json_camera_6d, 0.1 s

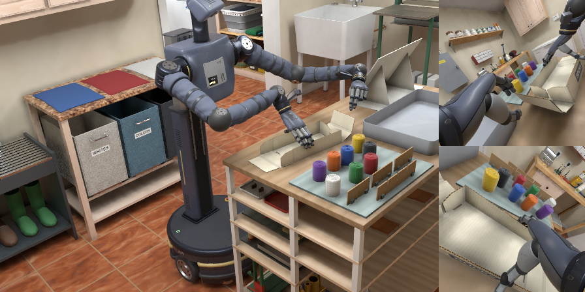R 340 -25 2026, 14 85 51, 54 36 -76, 96, tips 15 -34 108, 21 127 110, 4 126 112, -13 124 110, -29 119 91. L 597 -178 2124, -18 98 -7, 15 10 98, 41, tips 15 -19 124, 23 -74 125, 6 -75 125, -10 -40 66, -21 -39 60. Base. Camera 973, -9 -89 -45
{"right": {"position": [0.340, -0.025, 2.026], "rotation": [0.828, -0.384, 0.409, 0.542, 0.360, -0.759], "gripper": 0.096, "thumb": [0.015, -0.034, 0.108], "index": [0.021, 0.127, 0.110], "middle": [0.004, 0.126, 0.112], "ring": [-0.013, 0.124, 0.110], "little": [-0.029, 0.119, 0.091]}, "left": {"position": [0.597, -0.178, 2.124], "rotation": [-0.971, -0.170, 0.167, 0.151, 0.104, 0.983], "gripper": 0.041, "thumb": [0.015, -0.019, 0.124], "index": [0.023, -0.074, 0.125], "middle": [0.006, -0.075, 0.125], "ring": [-0.010, -0.040, 0.066], "little": [-0.021, -0.039, 0.060]}, "base": [0.000, 0.000, 0.000]}

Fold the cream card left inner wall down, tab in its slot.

{"right": {"position": [0.339, -0.022, 2.027], "rotation": [0.828, -0.383, 0.410, 0.542, 0.355, -0.762], "gripper": 0.096, "thumb": [0.014, -0.030, 0.110], "index": [0.021, 0.126, 0.111], "middle": [0.004, 0.126, 0.112], "ring": [-0.012, 0.121, 0.112], "little": [-0.029, 0.118, 0.092]}, "left": {"position": [0.596, -0.163, 2.131], "rotation": [-0.987, -0.161, 0.019, 0.001, 0.111, 0.994], "gripper": 0.041, "thumb": [0.015, -0.019, 0.124], "index": [0.023, -0.074, 0.125], "middle": [0.006, -0.074, 0.125], "ring": [-0.010, -0.040, 0.066], "little": [-0.021, -0.039, 0.060]}, "base": [0.000, 0.000, 0.000]}
